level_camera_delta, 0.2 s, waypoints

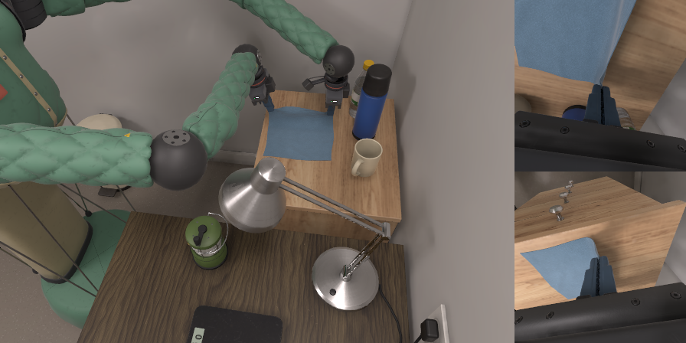R 2 899 936, 32 95 3, 12 -7 99, 2. L 200 900 910, 1 100 8, 12 -8 99, 2. Camera 1736, -4 80 60, 100 5 0

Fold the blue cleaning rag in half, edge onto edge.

R498495484503500500498 L498495484503500500499
